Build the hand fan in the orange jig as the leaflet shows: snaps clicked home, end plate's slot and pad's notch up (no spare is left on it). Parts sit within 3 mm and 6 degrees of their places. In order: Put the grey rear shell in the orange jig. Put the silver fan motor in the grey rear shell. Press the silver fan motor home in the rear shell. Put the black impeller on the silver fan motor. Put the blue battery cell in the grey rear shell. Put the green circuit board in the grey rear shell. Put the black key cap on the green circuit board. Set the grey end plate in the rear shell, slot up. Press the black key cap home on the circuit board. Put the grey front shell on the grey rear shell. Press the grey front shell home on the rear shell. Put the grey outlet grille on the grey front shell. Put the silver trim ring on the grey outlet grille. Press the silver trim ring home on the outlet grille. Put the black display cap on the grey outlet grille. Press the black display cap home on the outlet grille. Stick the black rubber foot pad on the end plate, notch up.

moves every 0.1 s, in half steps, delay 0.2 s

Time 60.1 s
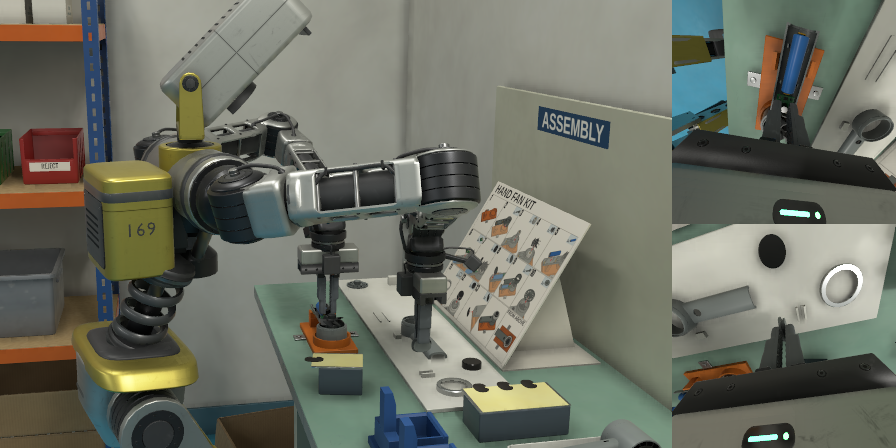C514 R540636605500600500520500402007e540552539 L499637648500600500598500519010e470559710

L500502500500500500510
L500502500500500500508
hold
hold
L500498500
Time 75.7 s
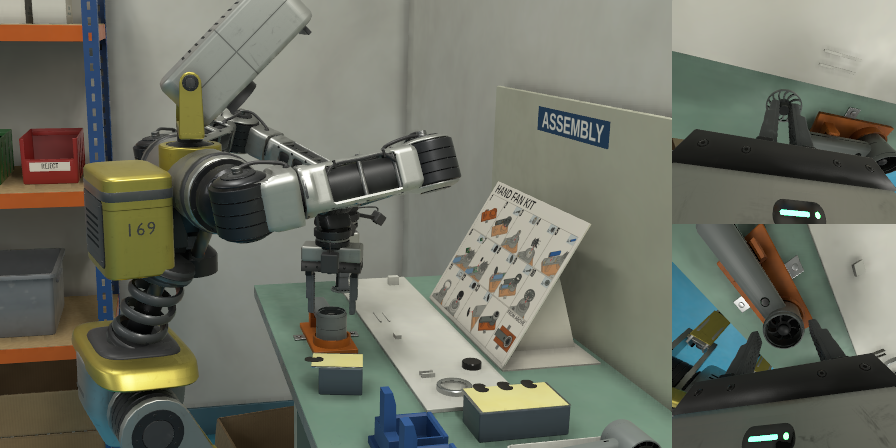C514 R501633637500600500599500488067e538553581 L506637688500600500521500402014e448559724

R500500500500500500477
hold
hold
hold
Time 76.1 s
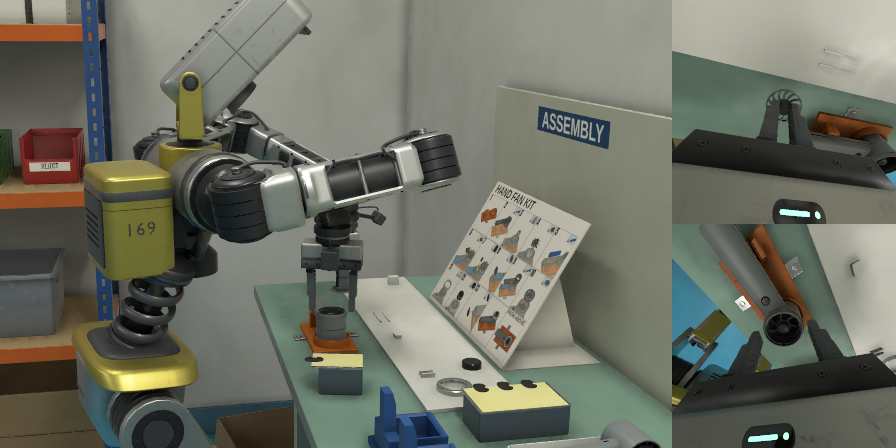C514 R501632637500600500599500488049e538552580 L506637688500600500521500402014e448559724

R500502500
R500512500
R500522500
R500530500
R500538500e501516507
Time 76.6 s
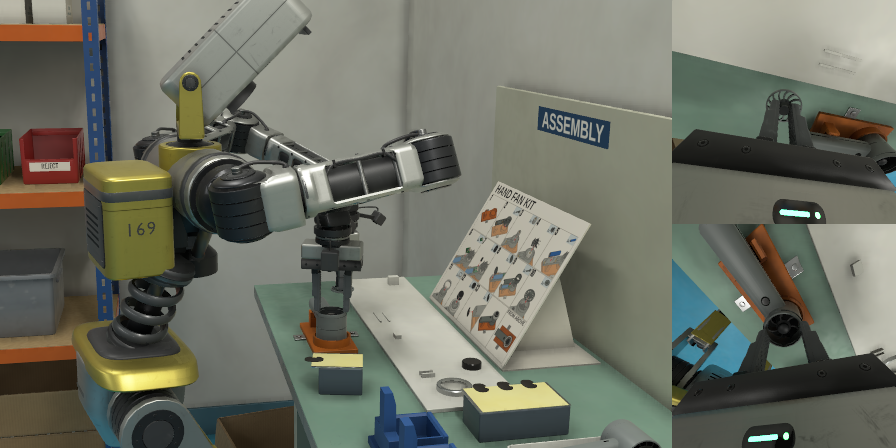C514 R501633637500600500599500488044e538553581 L506637688500600500521500402014e448559724

R500540500e501518507
Re500518509
hold
hold
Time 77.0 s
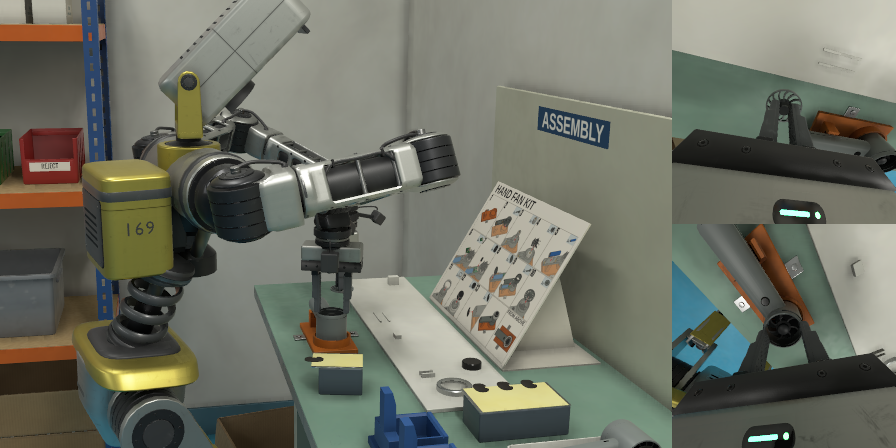C514 R501633637501600500599500488044e538553581 L506637688501600500521500402014e448559724

R500516500 L500496484
R506494494499504502528 L498488462
R535486467500524500500 L497480436502500501500
R567484434502546501500 L495474415
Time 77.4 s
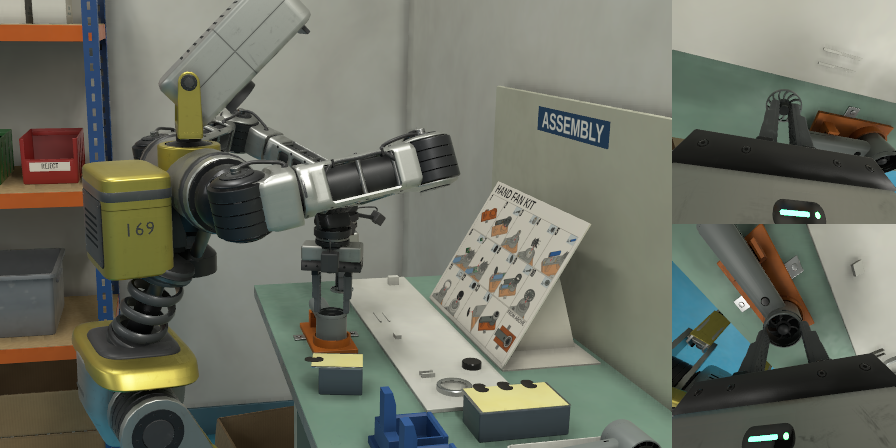C514 R501633637500600500599500488044e538552581 L506637687500600500521500402014e448559724

R585496414502556501500 L493476402
R589508410500558500500e511496378 L491482401
R589520410498562499500e502502382 L490486403
R589526410500564500500e493514390 L490490403
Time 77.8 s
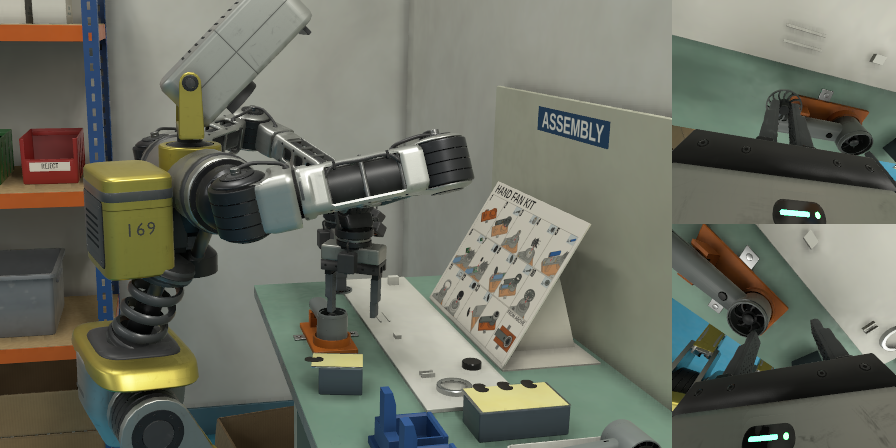C514 R513631625499600500592501461072e542551563 L504632670500600501521501402014e457556720

R590532408500564500500e485516395 L493494402
R592534409498562499500e480520404 L493498407
R590532408498562499500e475524413 L494500425
R587530414498560499500e474522424 L495502447
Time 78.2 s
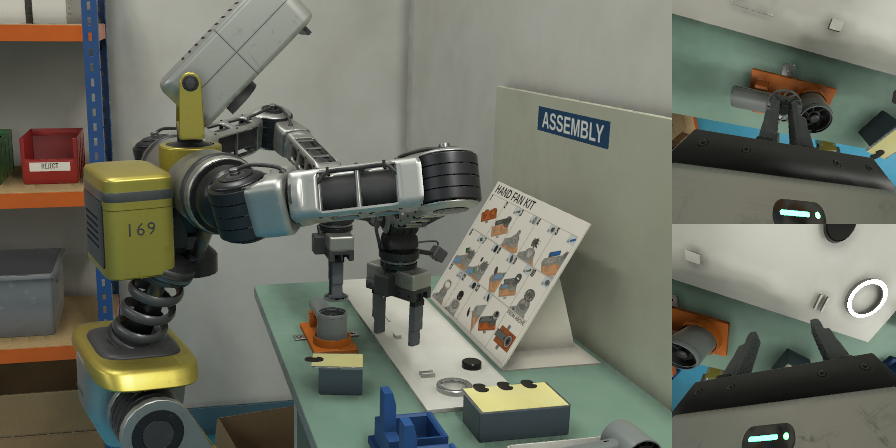C514 R532636605500600501565501424072e540553539 L502630649500600501521501402014e469555710

R569524431500548500500e477516446 L497502473
R547518453500532500500e484516463
R524508477498516499500e494512483 L500500500
hold
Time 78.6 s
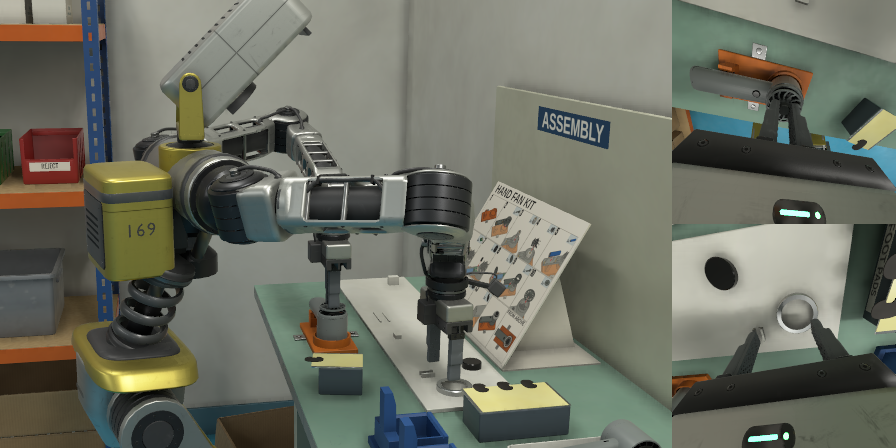C514 R549643587499600500527500404072e535557523 L501630637500600501521501402014e477555702

hold
hold
hold
hold
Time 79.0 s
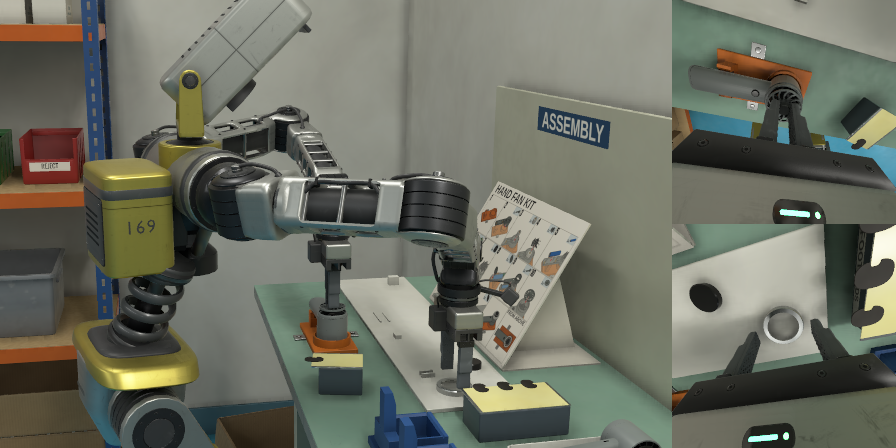C514 R552644584500600500520500402072e534559521 L501630637500600500521500402014e477555702

R500500500
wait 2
R500510500 L500508500500496500500
R500520500 L499514502500494500500
R500524500 L499514502
R499520502503500499500 L500512500
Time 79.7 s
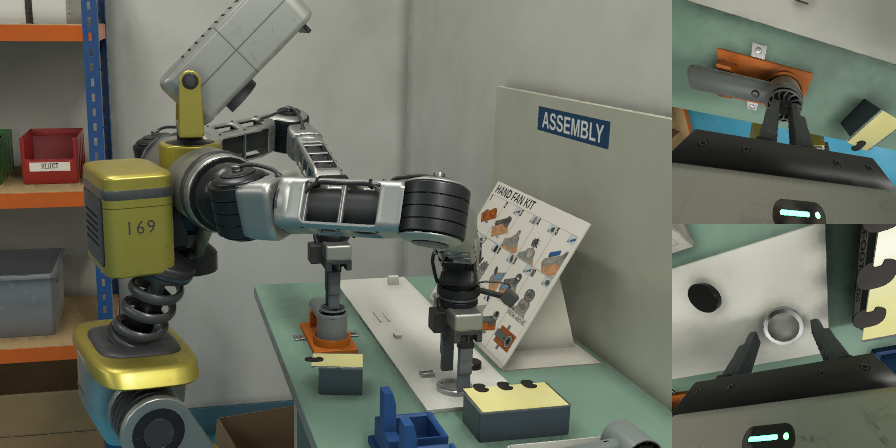C514 R552645584500600499521499402072e534559521 L501631637500600500523500403014e477555702

R499512502
R500504500500500500500
hold
hold
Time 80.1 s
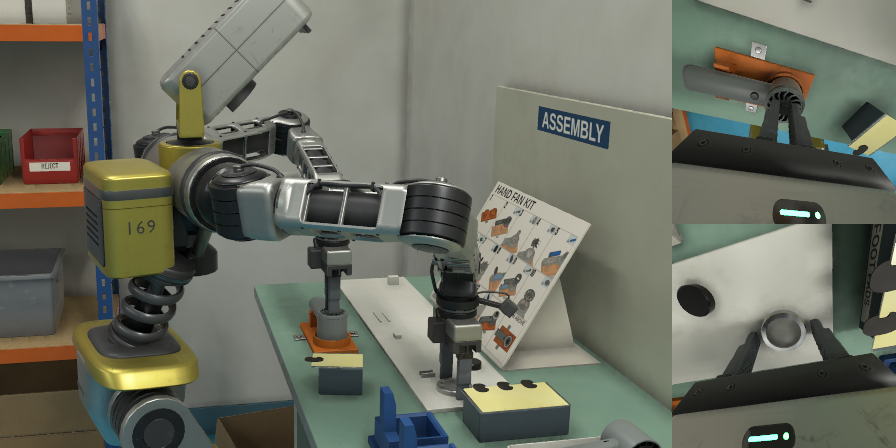C514 R552648584500600500521500402072e534561522 L501633637500600500523500403014e477556702

R500500500500500500481
hold
hold
hold
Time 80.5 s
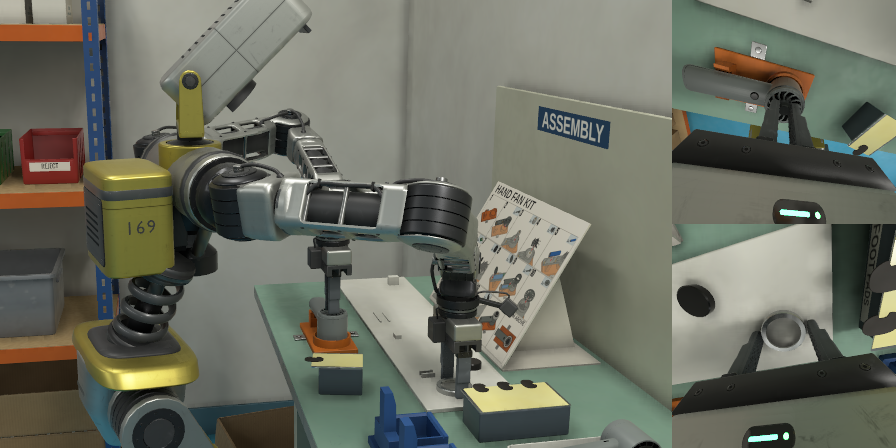C514 R552648584500600500520500402058e534561522 L501633637500600500523500403014e477556702

hold
R500500500500500500492
hold
hold
L500502500500500500510
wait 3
R498490503
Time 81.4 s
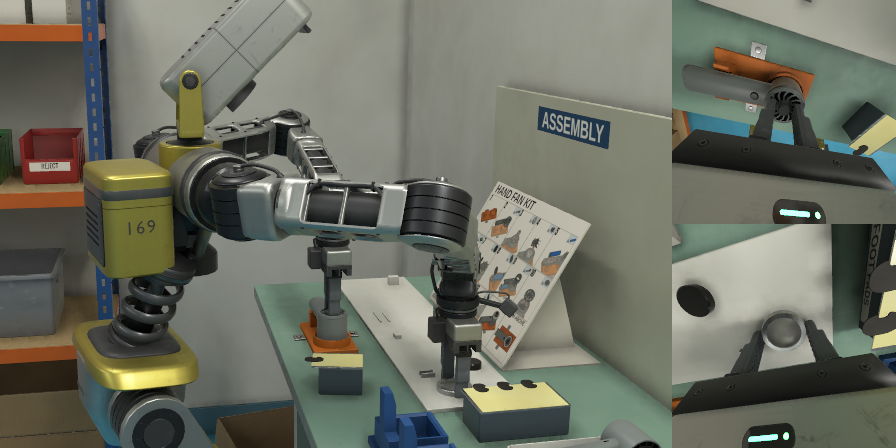C514 R552648584500600500520500402058e534561522 L501633637500600500523500403024e477557702

R492474509
R473462528 L500490500
R443460557 L500472500
R421460580500498500500e524476564 L504466521500500500532
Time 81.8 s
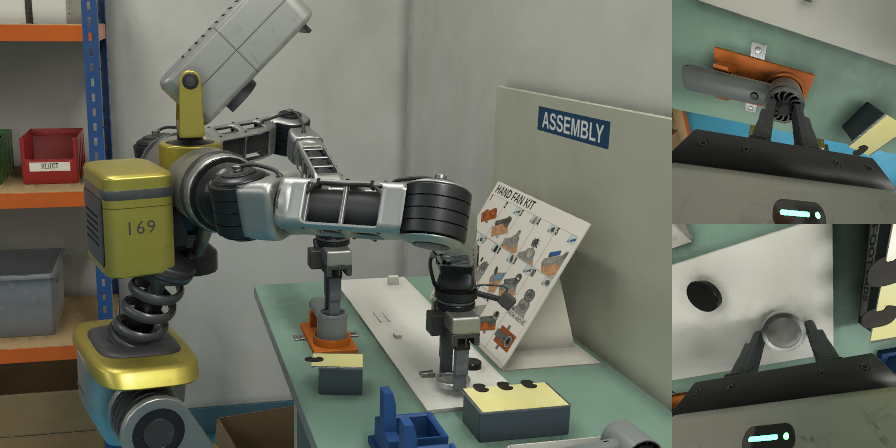C514 R551645586500600500520500402058e534560522 L501633637500600500523500403024e477557702

R413462586e526472576 L511476559
R413462586e523476586 L515490584
R415462586e518476595 L518502595
R416464584 L518514595
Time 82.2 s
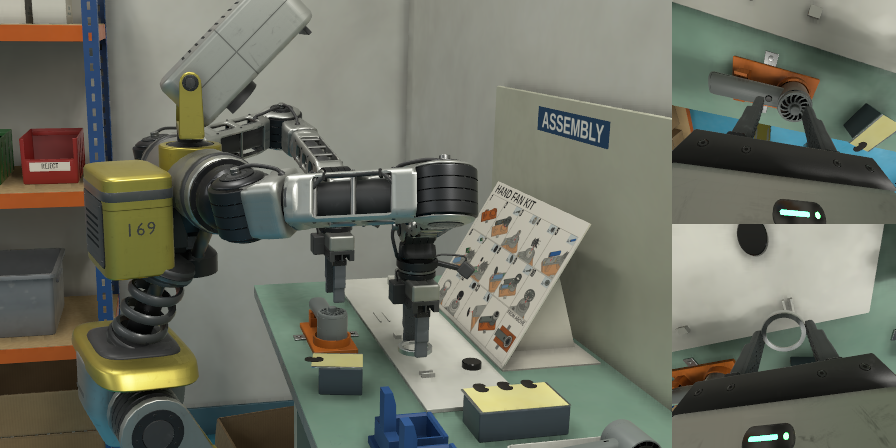C514 R534636602501600500521500402058e539555533 L503627645500600500523500403056e473554706

R416464584501498503500 L517524592500500500500
R424470574 L518532590
R438480562 L518534590
R443490557 L513530579
